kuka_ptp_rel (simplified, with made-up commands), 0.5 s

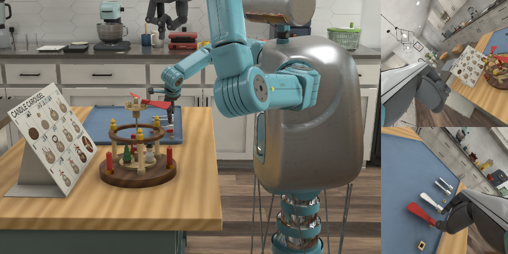R joints 106 65 -116 109 59 -96 134, 457 -446 75, -1 0 -100, 5 -100 0, 10, tips 15 30 124, 15 65 125, 7 43 74. L joints 105 58 -24 105 92 -110 21, 421 316 502, 23 -11 -97, -87 42 -25, 0, tips 21 -44 80, 17 -47 124, 6 -43 74. Torso joints 264. Base. Camera 327 1444 626, 2 -96 -30, -100 -2 0

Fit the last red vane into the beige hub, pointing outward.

R: PTP_REL {A1 -4.24, A2 -1.73, A3 -0.57, A4 -2.36, A5 -2.04, A6 3.31, A7 2.08}
R: GRIP(13.2)
R: SET_thumb({thumb_x 0.0, thumb_y -2.7, thumb_z 0.0})
R: SET_index({index_x 0.1, index_y 2.3, index_z 0.1})
